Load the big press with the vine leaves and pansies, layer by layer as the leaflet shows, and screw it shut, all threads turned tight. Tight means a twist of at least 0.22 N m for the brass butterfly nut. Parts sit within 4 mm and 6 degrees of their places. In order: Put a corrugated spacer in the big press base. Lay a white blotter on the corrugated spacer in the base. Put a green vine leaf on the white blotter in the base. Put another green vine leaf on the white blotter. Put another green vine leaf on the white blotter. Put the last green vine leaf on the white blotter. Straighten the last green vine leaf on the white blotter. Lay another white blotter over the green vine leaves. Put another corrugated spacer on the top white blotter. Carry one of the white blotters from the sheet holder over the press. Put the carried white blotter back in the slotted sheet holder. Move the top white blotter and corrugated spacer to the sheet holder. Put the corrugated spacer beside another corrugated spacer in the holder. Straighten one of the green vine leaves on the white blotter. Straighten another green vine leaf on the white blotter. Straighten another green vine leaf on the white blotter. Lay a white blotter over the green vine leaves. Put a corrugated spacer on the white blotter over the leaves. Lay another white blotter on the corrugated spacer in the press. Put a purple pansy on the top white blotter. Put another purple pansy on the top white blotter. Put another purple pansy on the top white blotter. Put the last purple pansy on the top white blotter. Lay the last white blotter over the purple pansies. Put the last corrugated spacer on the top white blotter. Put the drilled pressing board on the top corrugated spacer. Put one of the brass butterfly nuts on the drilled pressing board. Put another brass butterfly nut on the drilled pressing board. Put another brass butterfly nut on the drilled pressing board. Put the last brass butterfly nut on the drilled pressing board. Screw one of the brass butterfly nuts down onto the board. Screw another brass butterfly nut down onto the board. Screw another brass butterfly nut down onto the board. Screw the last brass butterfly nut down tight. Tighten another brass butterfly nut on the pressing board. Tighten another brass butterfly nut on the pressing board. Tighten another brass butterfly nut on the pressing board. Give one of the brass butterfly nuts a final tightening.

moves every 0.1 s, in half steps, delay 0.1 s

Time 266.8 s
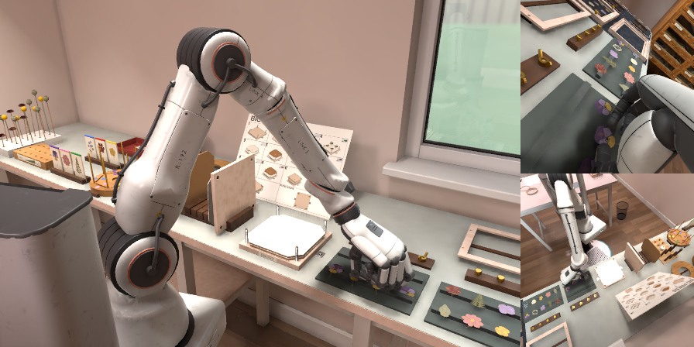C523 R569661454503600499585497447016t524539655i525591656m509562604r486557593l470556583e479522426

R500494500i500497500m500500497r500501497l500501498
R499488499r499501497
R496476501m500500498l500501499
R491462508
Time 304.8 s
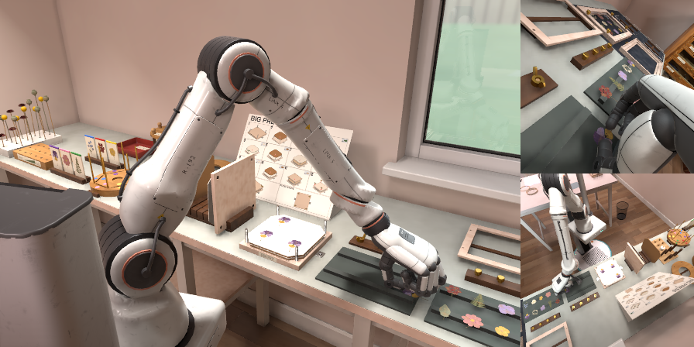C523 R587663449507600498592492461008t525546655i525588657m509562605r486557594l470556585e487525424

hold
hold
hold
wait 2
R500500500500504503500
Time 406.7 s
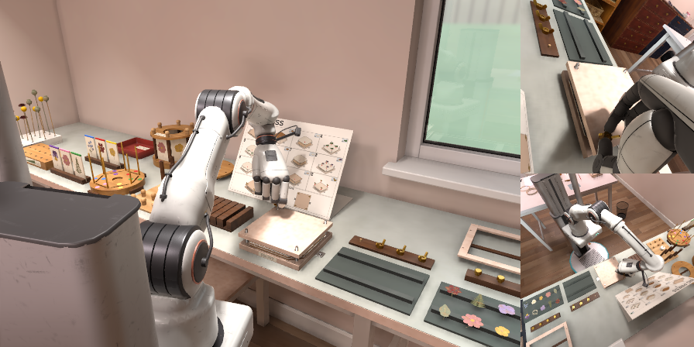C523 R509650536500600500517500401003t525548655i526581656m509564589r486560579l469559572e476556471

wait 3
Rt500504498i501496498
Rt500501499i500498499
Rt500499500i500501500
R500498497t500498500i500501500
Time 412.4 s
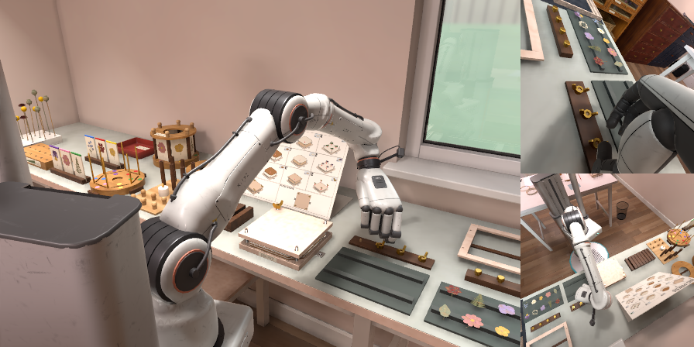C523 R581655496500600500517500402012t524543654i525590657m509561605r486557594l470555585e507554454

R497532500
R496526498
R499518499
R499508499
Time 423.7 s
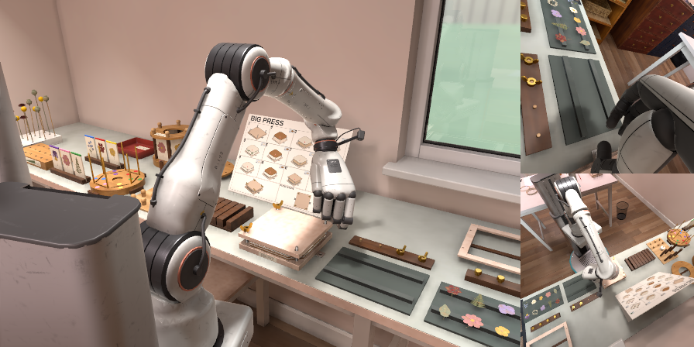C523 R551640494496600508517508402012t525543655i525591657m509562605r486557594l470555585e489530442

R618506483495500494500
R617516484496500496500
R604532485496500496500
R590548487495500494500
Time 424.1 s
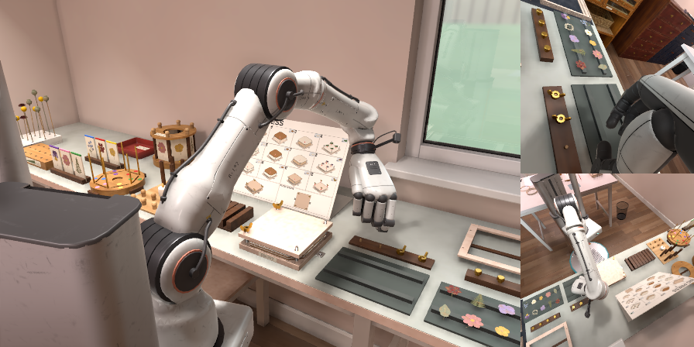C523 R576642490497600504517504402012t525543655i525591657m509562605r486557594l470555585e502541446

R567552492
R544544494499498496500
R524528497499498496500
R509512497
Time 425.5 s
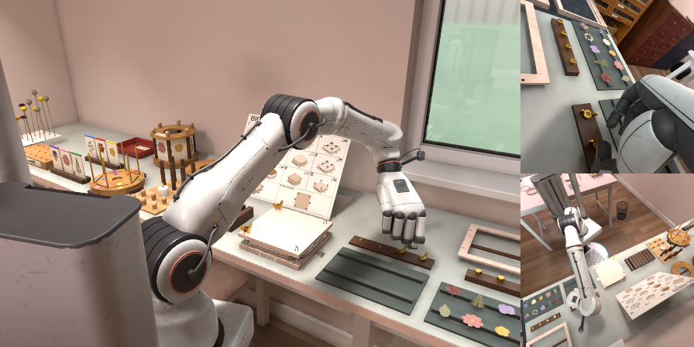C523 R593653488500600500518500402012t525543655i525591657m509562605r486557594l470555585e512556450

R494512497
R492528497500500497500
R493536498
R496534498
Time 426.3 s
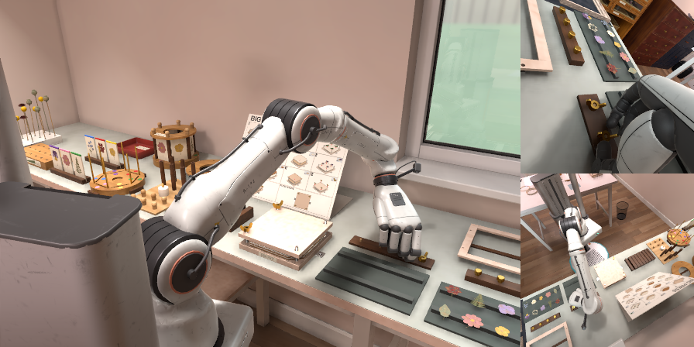C523 R592663488501600500518500402012t525543655i525591657m509562605r486557594l470555585e513558451

hold
Rt500503500i500497500
Rt499505500i500495500
hold
Rt500503500i501495500
Rt500502500i500495500
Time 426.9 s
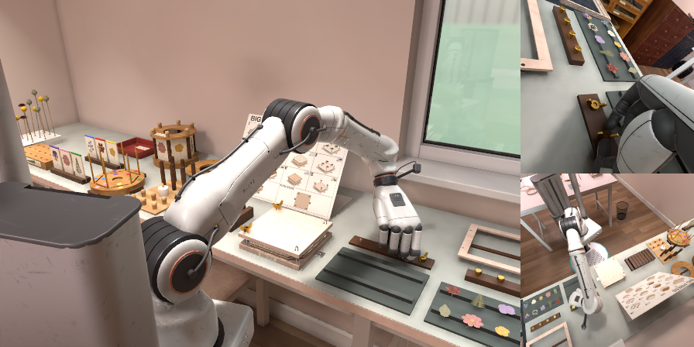C523 R592663488501600500518500402006t524547655i525587657m509561605r486557594l470555585e513558451

Rt500497500i500495500
Ri500495500
Rt500501499i500499499
Rt501505499i501498498m500500498r500500498l500500498
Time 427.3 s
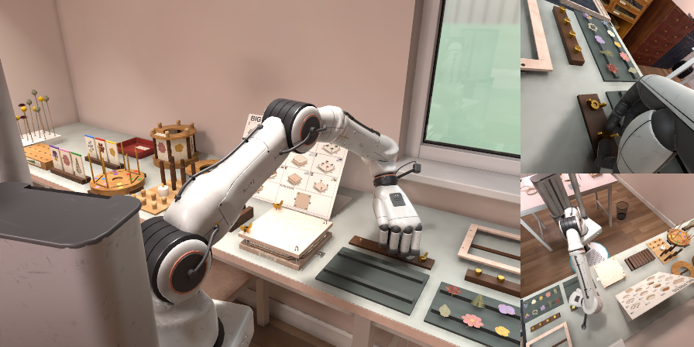C523 R592663488501600500518500402005t524545655i526582657m509561605r486557594l470555585e513558451

Rt501507498i501496497m500499495r500500496l501500496
R499496499r500500496l501501496
R499486499t501505498i501494498m500500495r500500496l501501496
R497472500t500505498m500500495r500500496l501501496
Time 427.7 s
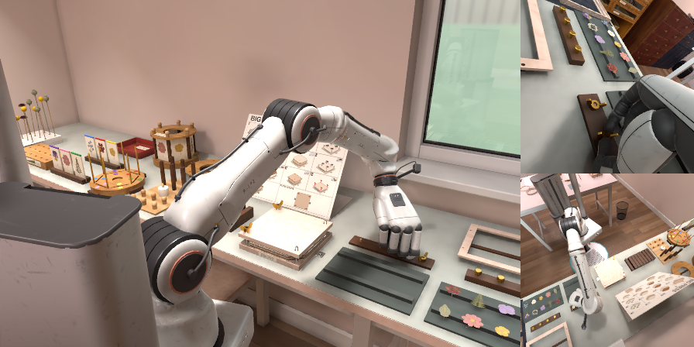C523 R592663488501600500518500402002t525548654i526581656m509561601r486557590l470556581e513558451

R490448504r500501496
R478428509t500506498m500500496r500501496l500501497
R456416520m500500496r500501496l500501497
R431420535
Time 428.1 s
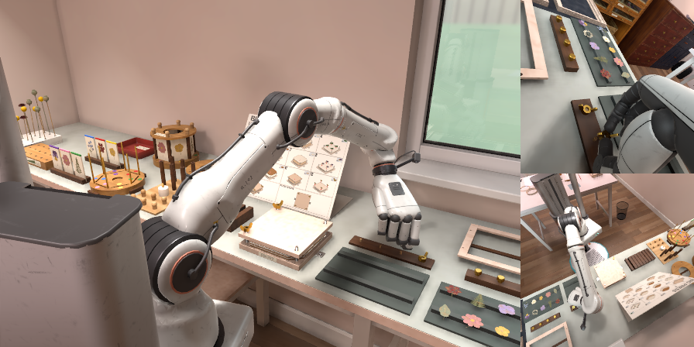C523 R590653489501600500518500402001t524548654i526581656m509561596r486557586l470557577e511553450

R409438547m500501496r500501496l500501497
R396462553
R389482554500502503500
R388492556m500502498r499502498l500501499
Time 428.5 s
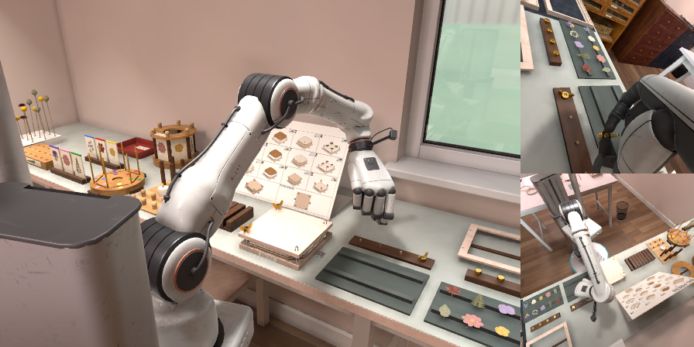C523 R572640498502600500518500402002t524548654i526581656m509562591r486558581l469558573e500544451

R395500552498500504500
R404506546
R428510534
R451508524
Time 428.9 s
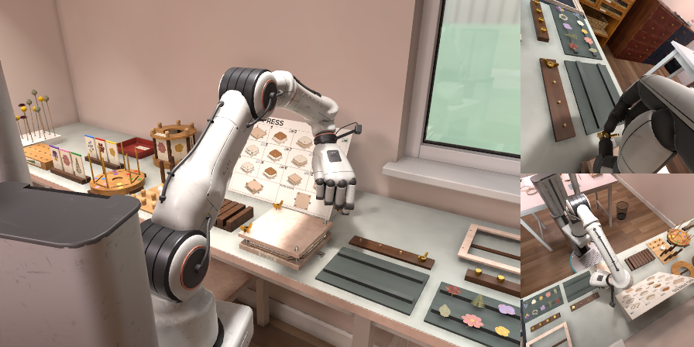C523 R550640509501600500517500402003t524548654i526581656m509564589r486560580l469560572e491542455

R474504510
hold
hold
hold
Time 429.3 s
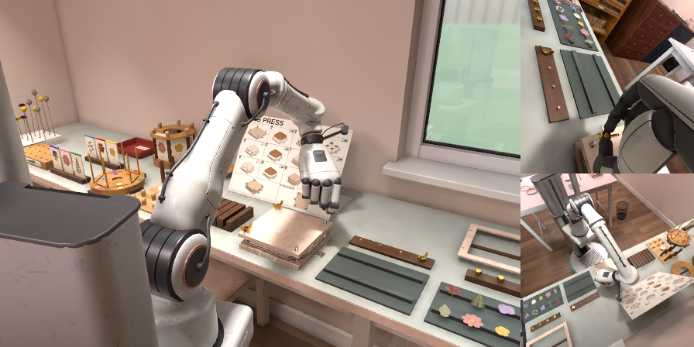C523 R543641513500600500517500402003t524548654i526581656m509564589r486560580l469560572e488543457

hold
hold
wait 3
R500518497506500500500
R499536496510500499500
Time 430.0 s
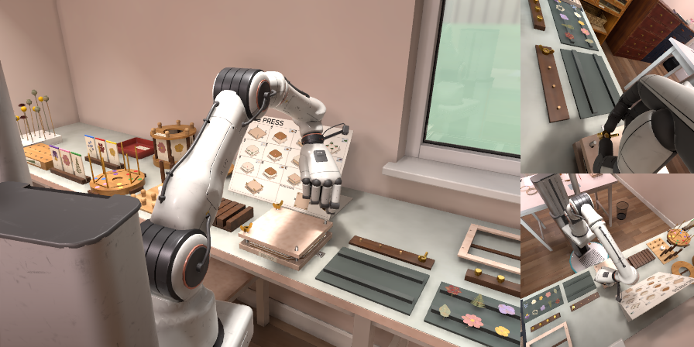C523 R543641513500600500517500402003t524548654i526581656m509564589r486560580l469560572e489543457

R497536494507500499500
R496524496506500500500
R497518497
R500512497501500499500
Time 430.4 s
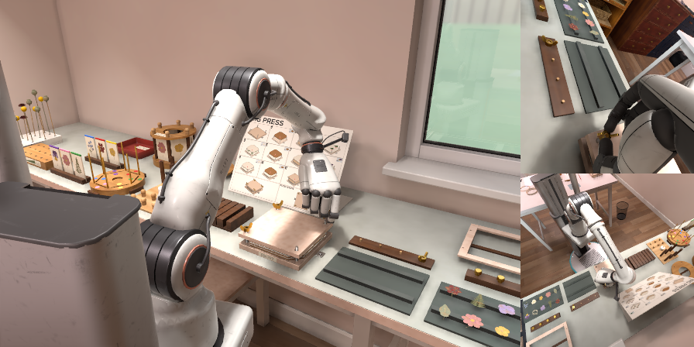C523 R543648513500600505517505402003t524548654i526581656m509564589r486560580l469560572e489542456

R501506499
hold
hold
hold
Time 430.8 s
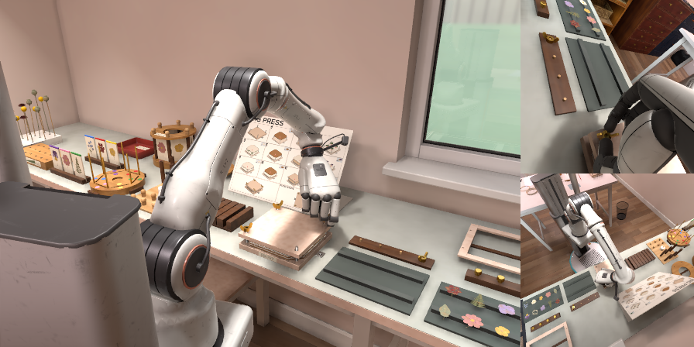C523 R543650513501600506517506402003t524548654i526581656m509564589r486560580l469560572e489542456

R499498499t501503499i500498499
Rt500501500i500499500
Rt500499500i500501500
Rt500498500i500502500
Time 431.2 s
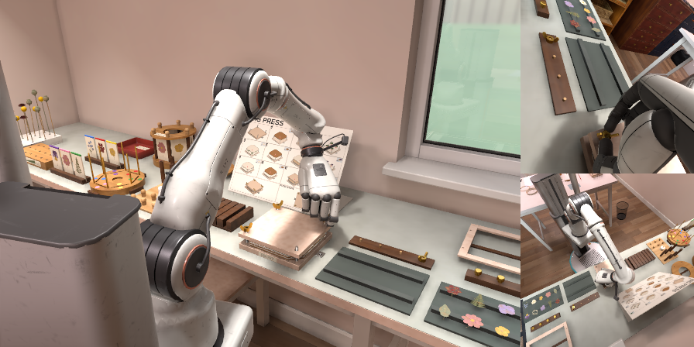C523 R543650513501600506517506402003t524548655i526581657m509564589r486560580l469560572e489542456

Rt500497500i500503500
Rt500497500i500504500m500500501r500500501l500500501
Rt500495500i499507500m500499507r500497504l500500504
Rt501497500m500497510r500498509l501497507
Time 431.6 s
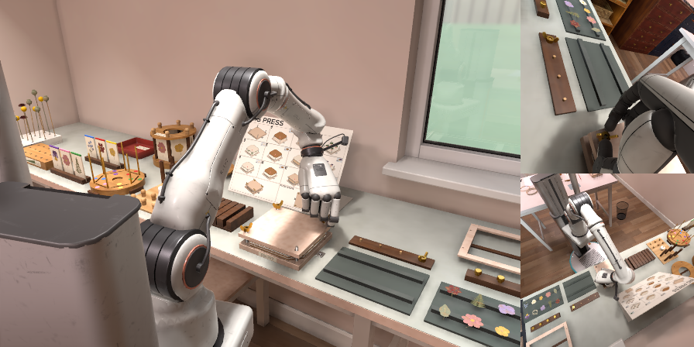C523 R543650513501600506517506402007t524545655i526584657m509564589r486560580l469560573e489542456

Ri499504500m500498511r500499506l502495506
Rm500500508r500500504l501497506
Rm500501506r500500503l501499505
Rt500501500
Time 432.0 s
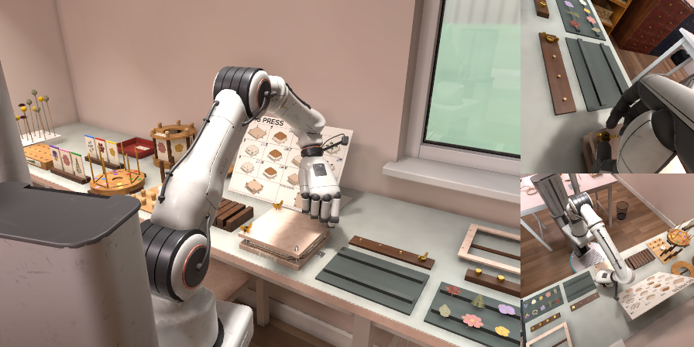C523 R543650513500600506517506402012t525542655i525590657m509561601r486558588l470555580e489542456

Rr500500503
Rr500500503l500500501
Rr500500503l500500501
hold
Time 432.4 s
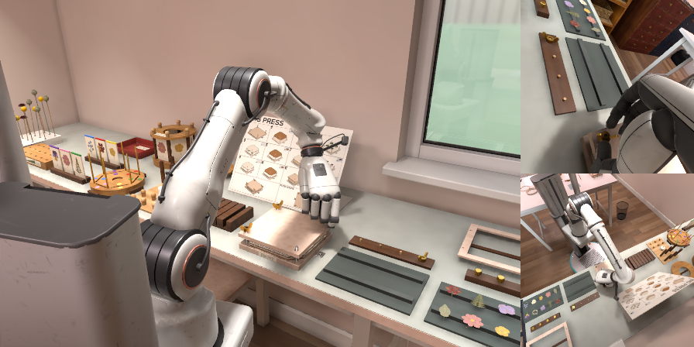C523 R543650513500600506517506402012t525543655i525590657m509562605r486557591l470555584e489542456

Rm499500501
R500488497
R500468497
R513454491
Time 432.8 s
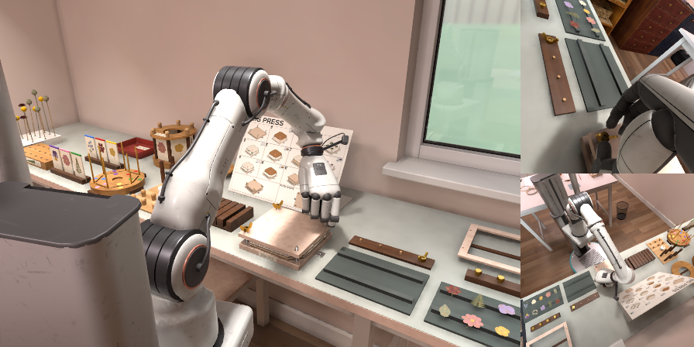C523 R543650513500600506517506402012t525543655i525590657m509562605r486558593l469555585e489542456

R537452479
R566462463499500501500
R588478450
R599494445497500500500
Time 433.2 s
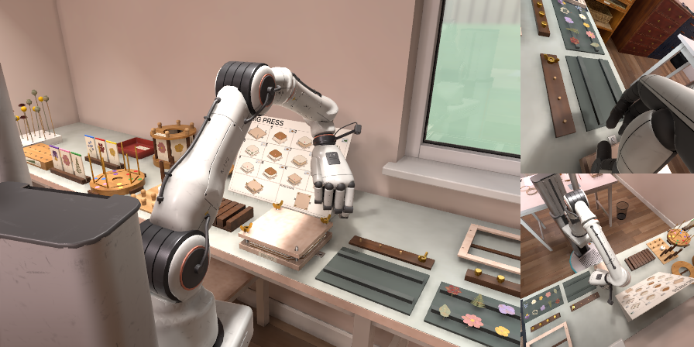C523 R553640507500600505517505402012t525543655i525590657m508562605r486558593l469555585e491539452

R604500444496500498500
R602502442
R604500441499500499500
R604504441497500497500
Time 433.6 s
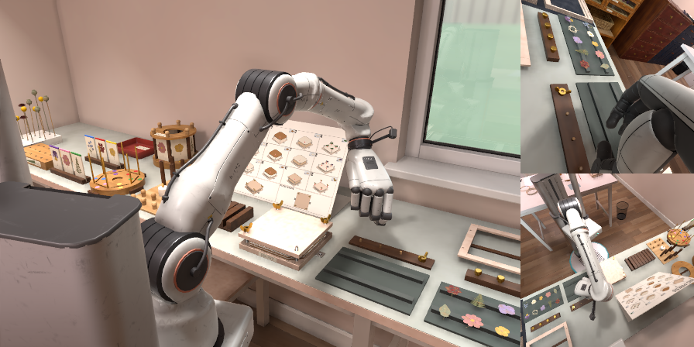C523 R573640497499600503517503402012t525543655i525590657m508562605r486558593l469555585e501543449

R604510444496500498500
R591528451
R576548459
R552554471499500496500
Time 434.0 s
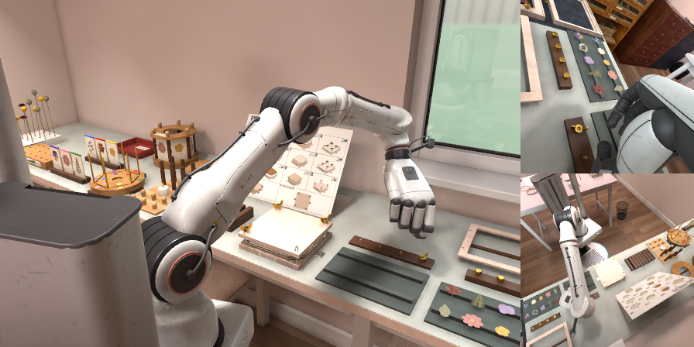C523 R597644483498600501517501401012t525543655i525590657m508562605r486558593l469555585e512551446

R532548481
R514532492
R504512499
R499500499499500499500
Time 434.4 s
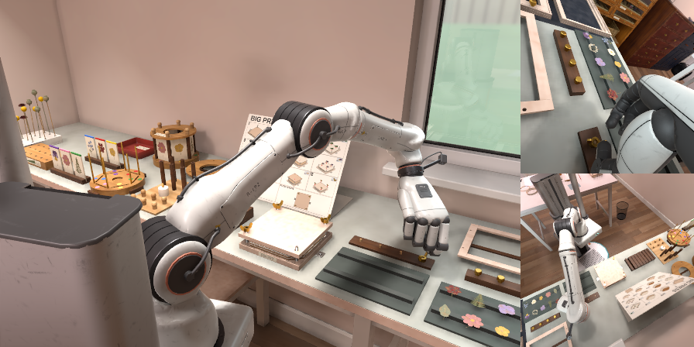C523 R604654480499600500517501401012t525543655i525590657m508562605r486558593l469555585e518559446

hold
R497498500
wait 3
R497496500
hold
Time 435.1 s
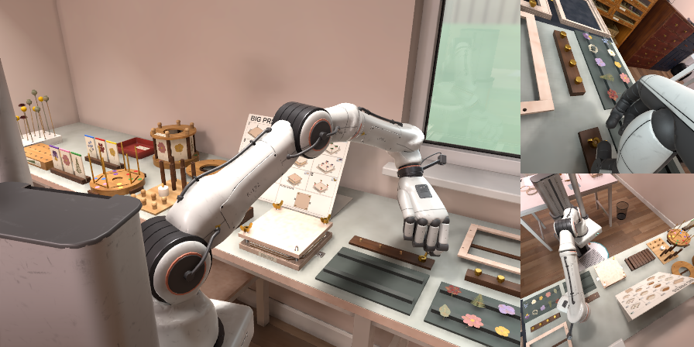C523 R604653480500600500517500401012t525543655i525590657m508562605r486558593l469555585e518559447

hold
hold
R497514500501500499500
R497528500500500497500
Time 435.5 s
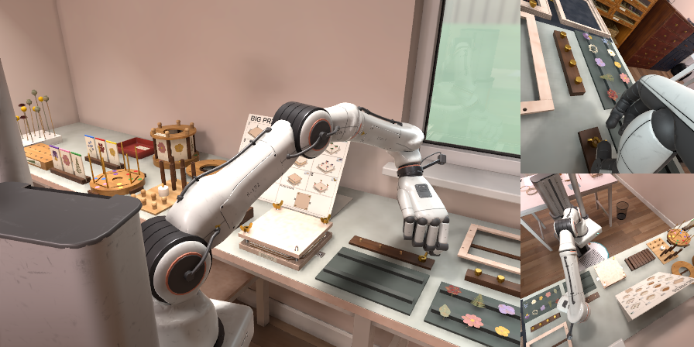C523 R604653480500600500517500401012t525543655i525590657m508562605r486558593l469555585e518559447

R497536497
R499534499
R499528499
R499518499
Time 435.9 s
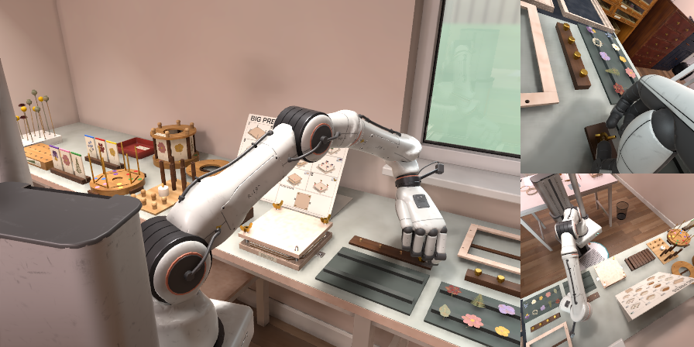C523 R604662480501600500517499401012t525543655i525590657m508562605r486558593l469555585e519562448

R499506499
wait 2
Rt500503500i500497500
Rt499505500i500495500
hold
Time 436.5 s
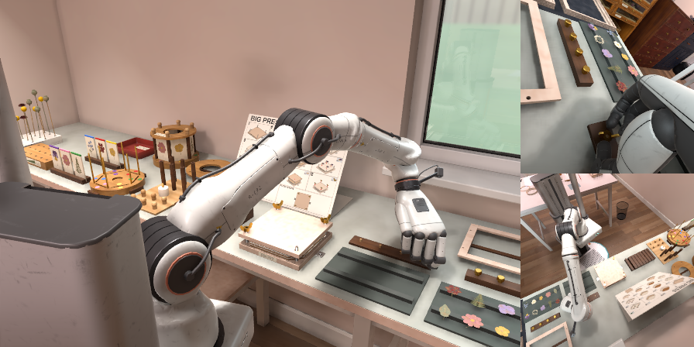C523 R604663480501600500517500401011t525543655i525590657m508562605r486558593l469555585e519563448

Rt500503500i501495500
Rt500502500i500495500
Rt500502500i500495500
Rt500498500i500495500
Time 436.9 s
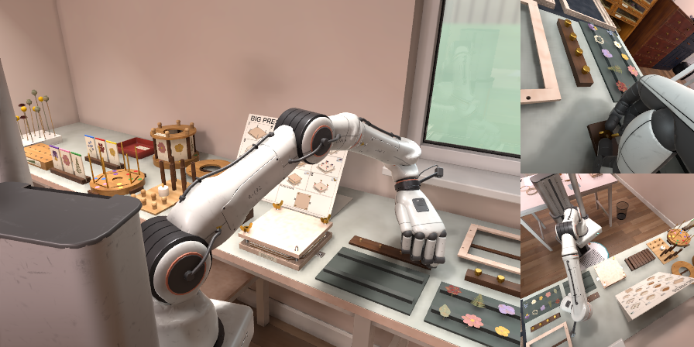C523 R604663480501600500517500401004t524548655i526584657m508562605r486558593l469555585e519563448

Rt500500499i500498499
Rt501503498i501497498m500500497r500500497l501501497
Rt501507497i501496497m500500495r500500496l501501496
R497496500t501506498r500500496
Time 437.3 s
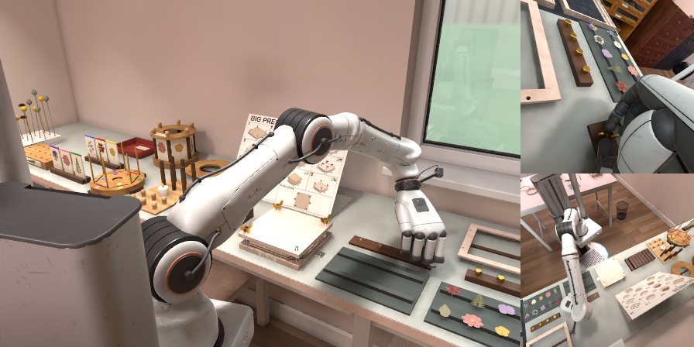C523 R604663480501600500517500401003t524547654i526582657m509562605r486558593l470556584e519563448

R499484499t501506498i501495498m500500495r500500496l501501496
R496470498m500500496r500500496
R484448498m500500496r500501496l501501497
R469430499m500500496r500501496l500501497
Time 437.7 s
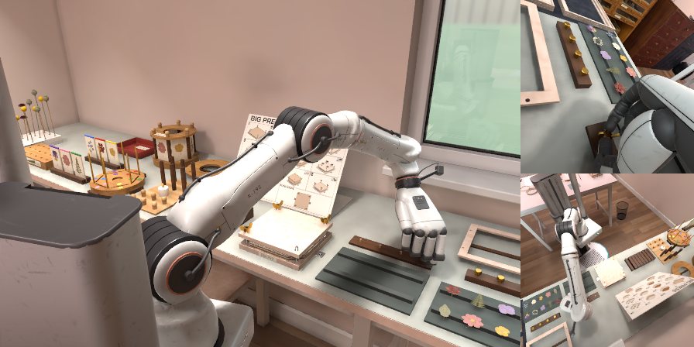C523 R604660480501600500517500401001t525549654i526582656m509562598r486558587l470557579e519561448

R439420499m501500496r500501496l500501497
R412426497m501500496r500501496l500501497
R391444498m500500496r499501497l500501497
R378464496
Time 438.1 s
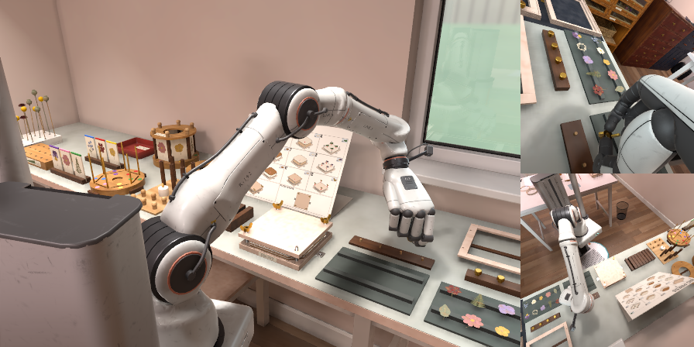C523 R595647480501600501517500402001t525549654i526582656m509562594r486558583l470558575e509546444

R374478497m500501497r499502498l500501498
R373484496
R374490497
R371494497498500504500
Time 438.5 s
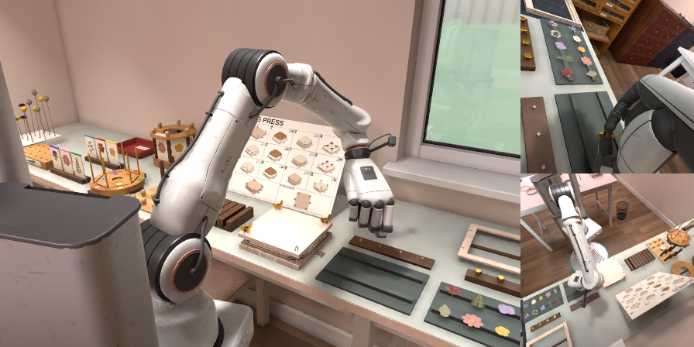C523 R566639480502600501518500402002t525549654i526582656m509563589r485560580l469560572e494530438

R374500497
R373504496
R380506498
R393508497498502504500
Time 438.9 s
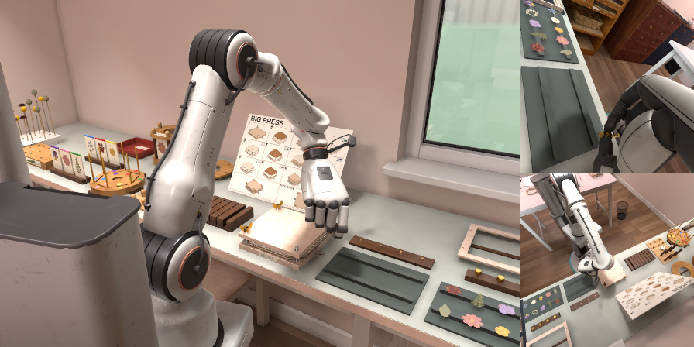C523 R539639479502600501518500402002t525549654i526582656m509563589r485561580l469560572e481522434

R417508499
R443504498
R470502498
hold
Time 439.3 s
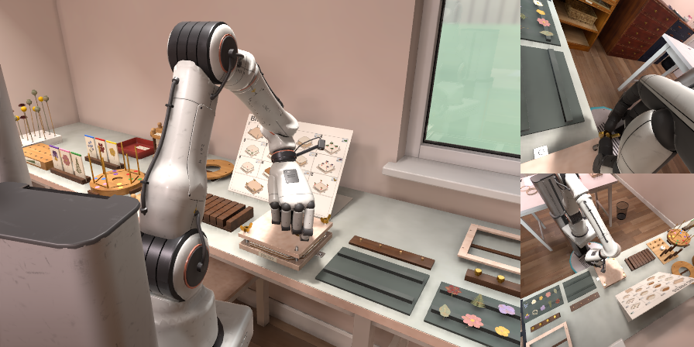C523 R522641479502600500517500402002t525549654i526582656m509563589r485561580l469560572e474519431

hold
R500498500
R500502500
R500518500
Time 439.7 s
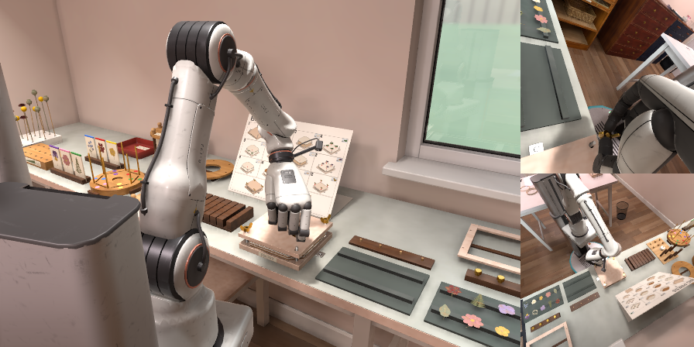C523 R519641479500600500517500401002t525549654i526582656m509563589r485561580l469560572e474519431

R501534501
R501536501
R501526501
R501516499
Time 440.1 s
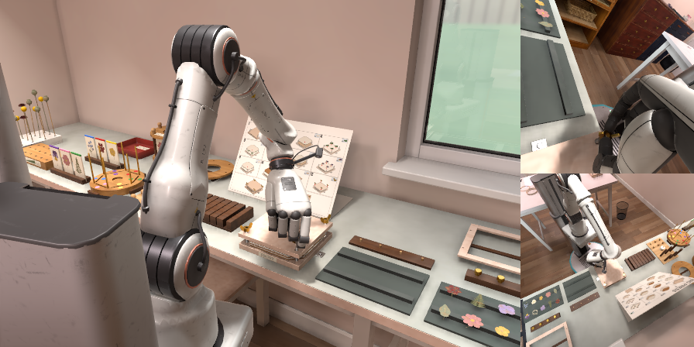C523 R519646479500600500517500401002t525549654i526582656m509563589r485561580l469560572e475521435

R500512497
hold
hold
hold
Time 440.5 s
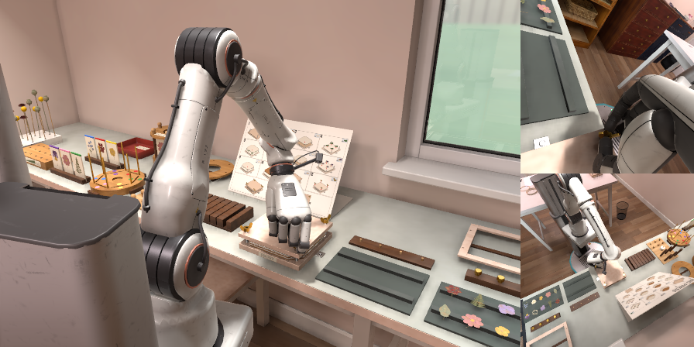C523 R520650479500600500517500401002t525549654i526582656m509563589r485561580l469560572e476522436

hold
hold
R501500499
hold
hold
